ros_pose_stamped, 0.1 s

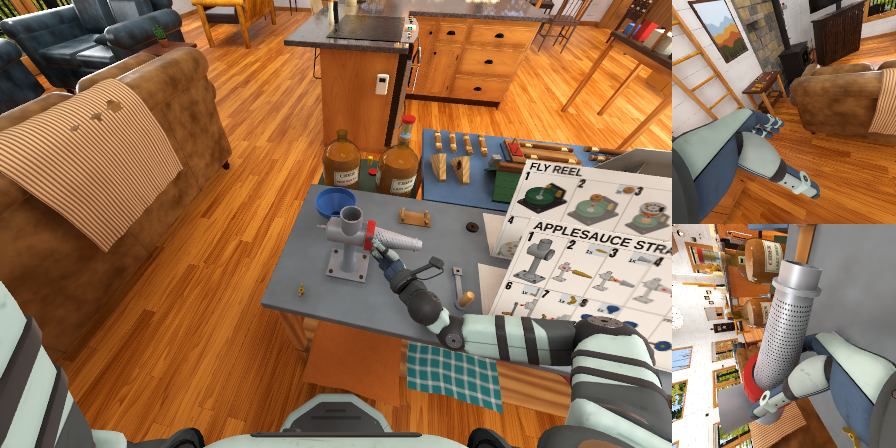R 512 -94 166, 62 67 41, 65 -14 -75, 77, tips 12 -7 104, 20 83 105, 5 82 105, -8 34 55. L 406 444 571, 40 28 -87, 57 -82 0, 81, tips 13 10 103, 18 -89 104, 3 -89 105, -11 -90 102. Base. Head 0 50. Camera 130 -1 679, 64 0 -77, 0 -100 0
right_pose: {position: {x: 0.5124, y: -0.0936, z: 0.1656}, orientation: {x: -0.541, y: 0.037, z: -0.527, w: 0.654}}
right_gripper: {position: 0.0772}
right_thumb: {thumb_x: 0.0121, thumb_y: -0.0070, thumb_z: 0.1040}
right_index: {index_x: 0.0199, index_y: 0.0833, index_z: 0.1054}
right_middle: {middle_x: 0.0053, middle_y: 0.0823, middle_z: 0.1055}
right_ring: {ring_x: -0.0082, ring_y: 0.0340, ring_z: 0.0552}
left_pose: {position: {x: 0.4061, y: 0.4436, z: 0.5712}, orientation: {x: -0.924, y: -0.288, z: -0.241, w: 0.076}}
left_gripper: {position: 0.0806}
left_thumb: {thumb_x: 0.0126, thumb_y: 0.0103, thumb_z: 0.1033}
left_index: {index_x: 0.0178, index_y: -0.0890, index_z: 0.1043}
left_middle: {middle_x: 0.0033, middle_y: -0.0895, middle_z: 0.1053}
left_ring: {ring_x: -0.0106, ring_y: -0.0901, ring_z: 0.1021}
base: {forward: 0.0000, left: 0.0000, turn_left: 0.000}
head: {pan: 0.000, tilt: 0.872}

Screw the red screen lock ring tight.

right_pose: {position: {x: 0.5136, y: -0.0925, z: 0.1672}, orientation: {x: -0.584, y: 0.131, z: -0.456, w: 0.659}}
right_gripper: {position: 0.0523}
right_thumb: {thumb_x: 0.0131, thumb_y: 0.0140, thumb_z: 0.1070}
right_index: {index_x: 0.0190, index_y: 0.0713, index_z: 0.1064}
right_middle: {middle_x: 0.0053, middle_y: 0.0733, middle_z: 0.1055}
right_ring: {ring_x: -0.0082, ring_y: 0.0340, ring_z: 0.0532}
left_pose: {position: {x: 0.4064, y: 0.4439, z: 0.5710}, orientation: {x: -0.924, y: -0.288, z: -0.241, w: 0.076}}
base: {forward: -0.0001, left: 0.0000, turn_left: 0.000}
